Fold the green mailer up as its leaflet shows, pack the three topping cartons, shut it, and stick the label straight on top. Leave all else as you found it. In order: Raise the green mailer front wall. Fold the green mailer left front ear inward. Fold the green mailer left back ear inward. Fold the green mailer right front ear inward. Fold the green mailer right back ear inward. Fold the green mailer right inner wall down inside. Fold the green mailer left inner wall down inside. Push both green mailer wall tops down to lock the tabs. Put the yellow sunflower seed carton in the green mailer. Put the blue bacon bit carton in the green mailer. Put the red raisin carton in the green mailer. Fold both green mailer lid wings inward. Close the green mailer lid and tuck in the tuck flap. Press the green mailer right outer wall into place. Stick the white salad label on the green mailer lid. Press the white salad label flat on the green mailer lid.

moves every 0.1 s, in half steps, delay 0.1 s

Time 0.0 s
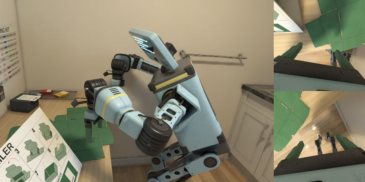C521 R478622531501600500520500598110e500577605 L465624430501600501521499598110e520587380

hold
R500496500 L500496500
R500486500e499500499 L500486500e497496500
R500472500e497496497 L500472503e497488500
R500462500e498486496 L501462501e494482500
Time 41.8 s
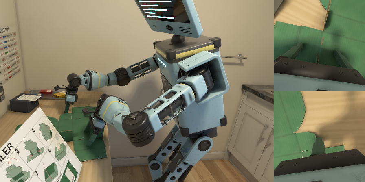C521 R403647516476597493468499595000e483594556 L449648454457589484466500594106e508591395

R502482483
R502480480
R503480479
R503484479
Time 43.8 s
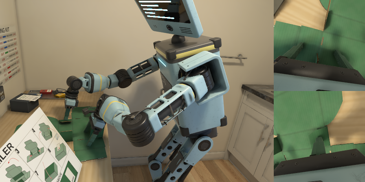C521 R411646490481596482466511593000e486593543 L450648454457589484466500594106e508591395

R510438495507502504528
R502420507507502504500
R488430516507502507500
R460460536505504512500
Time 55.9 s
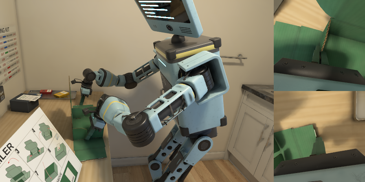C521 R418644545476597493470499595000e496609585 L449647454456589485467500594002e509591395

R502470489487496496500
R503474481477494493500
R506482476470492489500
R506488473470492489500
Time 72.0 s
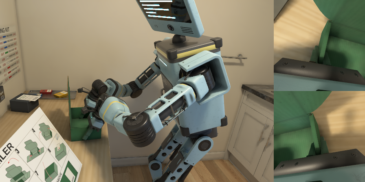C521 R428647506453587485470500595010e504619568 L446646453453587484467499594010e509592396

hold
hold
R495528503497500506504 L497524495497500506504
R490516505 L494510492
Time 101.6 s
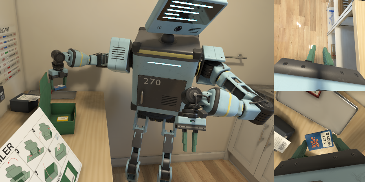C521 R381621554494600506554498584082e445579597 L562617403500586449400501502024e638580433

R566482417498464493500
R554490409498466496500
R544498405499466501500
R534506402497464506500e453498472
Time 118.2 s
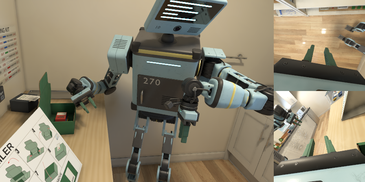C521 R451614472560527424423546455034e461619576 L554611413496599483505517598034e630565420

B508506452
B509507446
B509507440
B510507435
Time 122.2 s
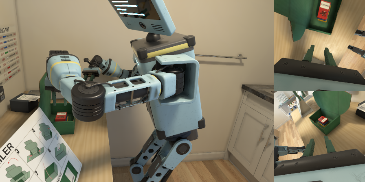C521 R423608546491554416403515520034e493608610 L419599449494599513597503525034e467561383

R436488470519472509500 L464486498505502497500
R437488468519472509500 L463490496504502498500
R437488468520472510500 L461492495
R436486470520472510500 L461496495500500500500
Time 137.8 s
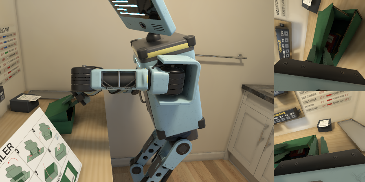C521 R409614528406526480480501598010e506624596 L412622488422560483559580513023e454560426

L499502499500500500500
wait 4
R499502501
hold
hold
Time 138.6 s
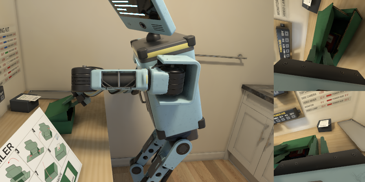C521 R409614528405526481480501598010e507624596 L412622488422560483559580512023e454560426

L507506504502500486511
L515510508505500470500
L516508512508500467500e500494492
L518508513507500468500
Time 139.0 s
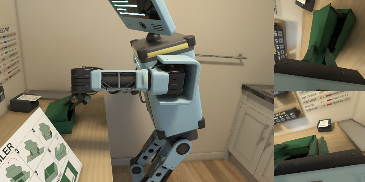C521 R409614528405526481480501598010e507624596 L414624489433573486571569515035e454560425

L512504508505500480500
hold
hold
hold
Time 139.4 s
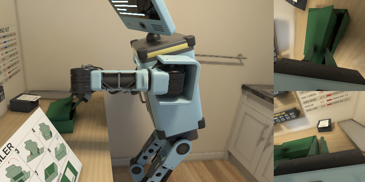C521 R409614528405526481480501598010e506624596 L416624490440579487577562516035e454560424

L515508508504500487511
L529516513504500474515
L531520514505500470500
L526524510507500468500
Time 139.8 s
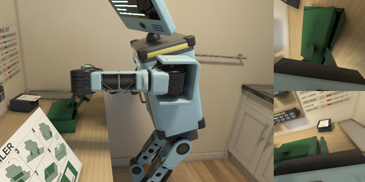C521 R409614528405526481480501598010e506624596 L420626492452587490585549518035e454562424

L517532505507500468500
L509534502506500473500
L504526501505500483500
hold
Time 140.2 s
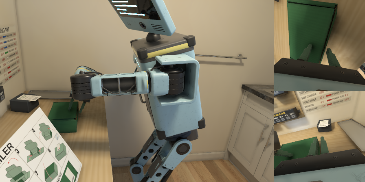C521 R409614528406526481480501598010e506624596 L423632493469595494593531520050e455566423

hold
hold
R486506498514498502516 L503490500
R473510497531496504500 L504478501
R470510497536496505500 L503470500
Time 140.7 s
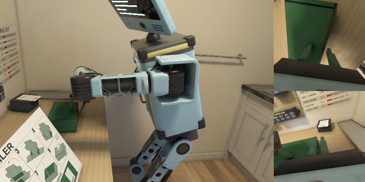C521 R408615528405527481480497598017e505624596 L424632493470595494593531520050e455566423

R470510497534496504500 L504470501e497476500
R470510497536496502500 L504470501
R472510499536496502500 L504472501
R471512496534496504500 L503472497
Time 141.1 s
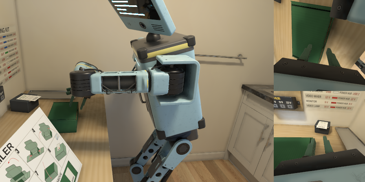C521 R400617527405528486477466591026e495621595 L425624494470595494593531520050e454561422

R471510496534496504500 L503472494499500499460
R471510496533496502500e466486496 L499476489499500499460
R470510497534496504500e466484493 L495476485500500500460
R470510497534498504500e470488492 L490482478500500500465
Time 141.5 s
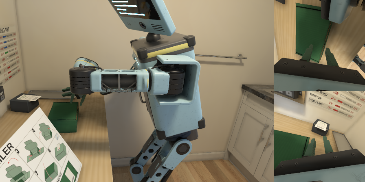C521 R393619527405529491475443579026e488618593 L425618492470595493593531520027e454558420

R471510496534496504500 L489488474
R470512497536496502500 L487492472
R470510497534496504500 L486490474
R471510496534496504500 L487492472
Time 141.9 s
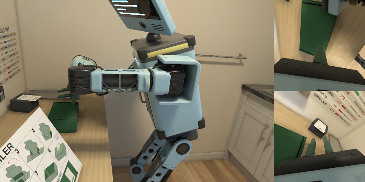C521 R387622526404528496475424560026e482616591 L422616486470595494593531520000e455556415

R471510496534496504500 L487492472
R471510496534496504500 L487492472
R471512496534496504500 L487492472
R470516497536496502500 L486494471
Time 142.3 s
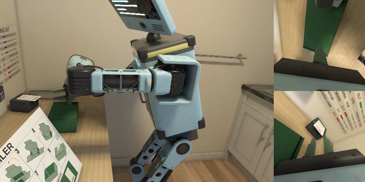C521 R380623525403525500476410536026e476613588 L420613480470595494593531520000e456555410

R466522499534498504500 L484494473
R465524501534498507500e476492484 L481494473500498500500
R463532502536498508500 L483494474
R451548507529500515500 L483494474
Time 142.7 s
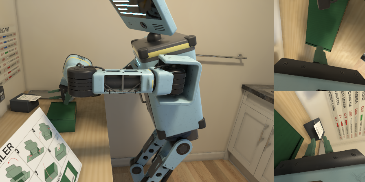C521 R375623523403525503476404512026e470610585 L417612474470595494593531521000e457555405

R441560509520500523500 L482494476
R455566511 L482498484
R496512502497500495500 L492508509
hold
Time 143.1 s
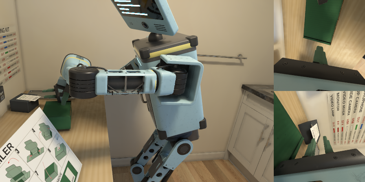C521 R368622522402521502479402499026e467608583 L416611470470595494593531521000e458555403

L498496509
hold
hold
R499504501
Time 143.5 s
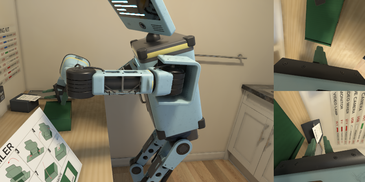C521 R368622523403524503476403503026e467609583 L416611471470595493593531521000e457555403

R499504501
R499502501
R499500501
R499496504499498504500
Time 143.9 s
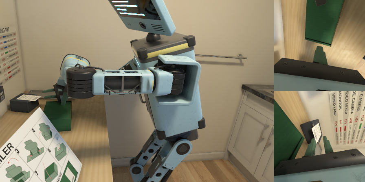C521 R368622523403523502477403503026e467609583 L415611471470595493593531521000e457555403

R496482507500492506500
R495476512500484506500
R494484513500476508500
R494498516500468508500
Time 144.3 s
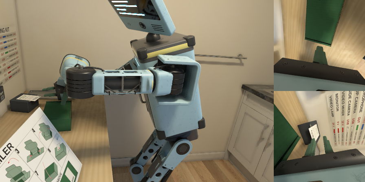C521 R367618524402519494480402501026e469606590 L415611471470595493593531521000e457555403

R492504517502466507500
R492508517502468507500
R492516515500470508500
R494532510500476506500
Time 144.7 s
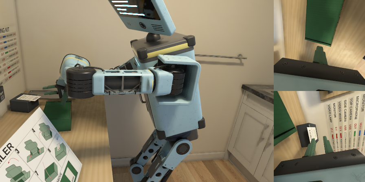C521 R366619528405514471487401496026e472603599 L415611471470595493593531521000e457555403

R496560502
R497564497500496500500
R500540497
hold
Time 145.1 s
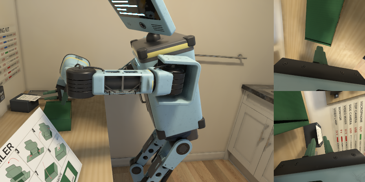C521 R365630529408512463489401495026e476610594 L415611471470595493593531521000e457555403

hold
hold
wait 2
R501500499
hold
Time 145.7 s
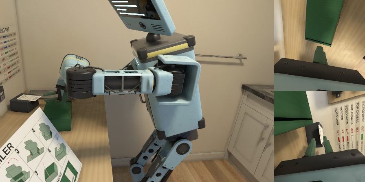C521 R365630529408512463489401495026e476610594 L415611471470595493593531521000e457555403

hold
R484500494500500500494
R467500486
R459500482
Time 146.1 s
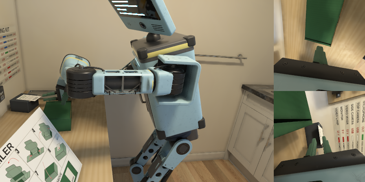C521 R361630527408512463489401495020e474610591 L415611472470595493593531521000e457555403

R462502482
R478500489
hold
L500500500
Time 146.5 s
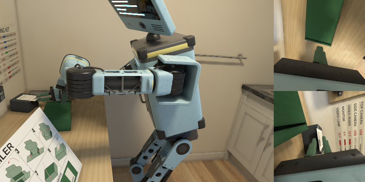C521 R356630524408512463489401495020e470610586 L415611471470595493593531521000e457555403

R500502503500500500480
hold
hold
hold
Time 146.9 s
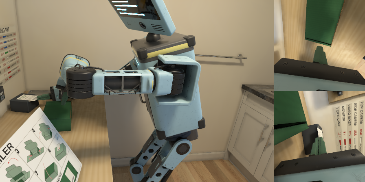C521 R356630525408512463489401495001e470610586 L415611471470595493593531521000e457555403

hold
hold
R514484502
R527464506e493458550
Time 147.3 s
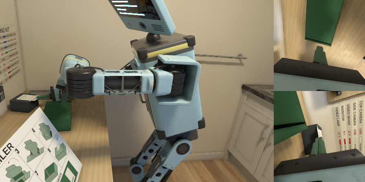C521 R357629525408511463489401496000e471610588 L415611471470595493593531521000e457555403

R533440511
R537428509
R551434497501496499500
R564446482500490500500
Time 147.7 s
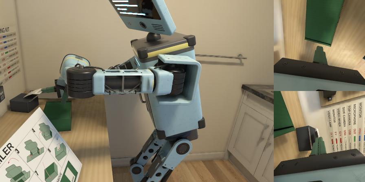C521 R366615526408512462489401494000e471598601 L415611471470595493593531521000e458555403

R576470466500486500500
R584494457500482500500
R586502451500480500500
R585502450500482500500
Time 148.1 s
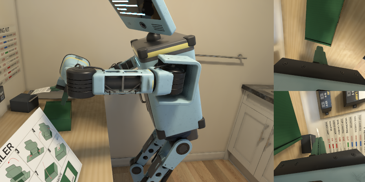C521 R385612517414513451490401493000e476597607 L415611471470595493593531521000e458555403

R586502451500482500500
R586504451500480500500e515502510
R586504451500480500500e512502508
R580502456500482500500
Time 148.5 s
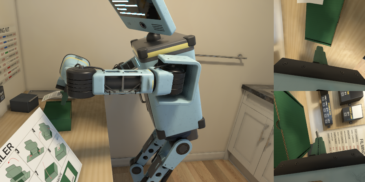C521 R404612506422513439491401491000e479598609 L415611471470595493593531521000e458555403

R548502473
R515502489
R500500497500498500500
hold
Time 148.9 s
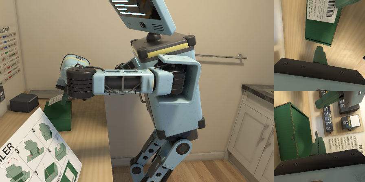C521 R410612503425513435491401491000e480599609 L415611471470595493593531521000e458555403

hold
R499516501497500500500 L473508524500498500500
R497534500496500499500 L445516550500496500500
R496540502496502496500 L435520560500496500500
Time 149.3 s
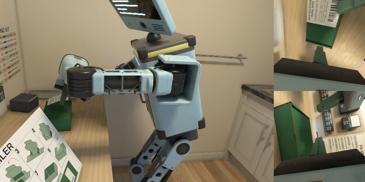C521 R410616503425512435491401492000e482601609 L409613476470595493593531522000e456556411

R496536502494502497500 L434518559500496500500
R497536500496500499500 L435518558500496500500
R499532499497500497500 L437520556500496500500
R500524500 L442526553501496501500
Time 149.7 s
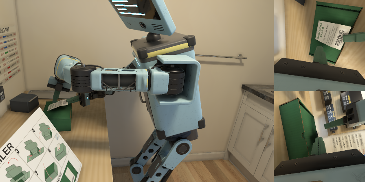C521 R409623503425511435489401496000e486607606 L395617489471595492592530525000e454559431

R499522501 L452538545
R500520500 L472548526500498503500
R500518500 L489550509
L497532500
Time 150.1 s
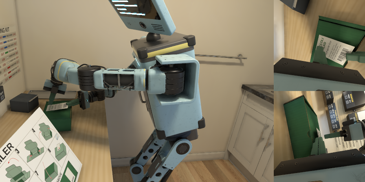C521 R409628503425511435488401496000e488609605 L388627495471595491591531527000e456565445

R500504500
hold
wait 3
L499502499
hold
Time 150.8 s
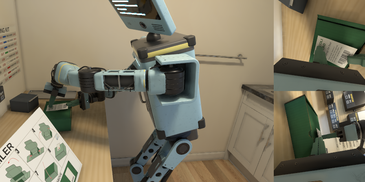C521 R409628503425511435489401496000e488610605 L388628495470595492591531527000e456566445

hold
hold
L499502501
L500506500
L500508500
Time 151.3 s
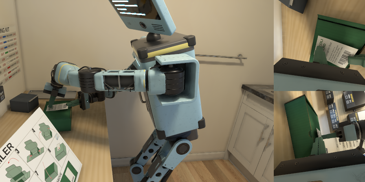C521 R409628503425511435489401496000e488610605 L388629495470595492591531527000e456566445

L500508500
L500506503
L500508500
hold
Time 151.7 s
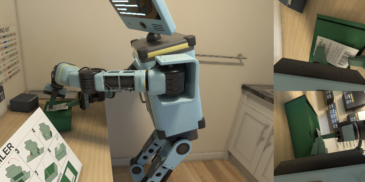C521 R409628503425511435489401496000e488610605 L388630495470595492591531527000e457567445

L500506500
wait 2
R499498499500500500511 L500508500
R500492500
R513494504506500503500
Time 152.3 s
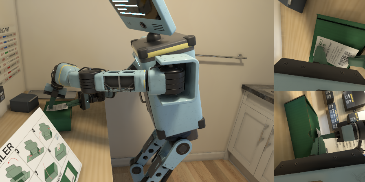C521 R409627503424511435489401496007e488610605 L388630495470595492591531527000e457567445

R526494507510500504500
R544496510510500501500e503476527
R554502511507500495500 L496506496
R530518505505500494500 L497506497
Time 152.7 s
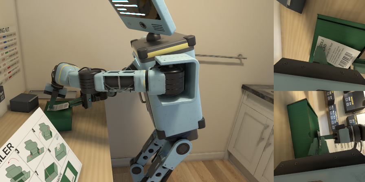C521 R416626505424514436490401490011e489605610 L388630496470595492591531527000e457567445

R508536500504500496500
R500544497503500497500
R497542497503500497500 L497508497
R487530496
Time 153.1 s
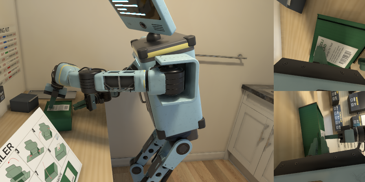C521 R419634505425519437487402487011e491608608 L388630496470595492591531527000e457567445

R481514494
R486506495
hold
hold
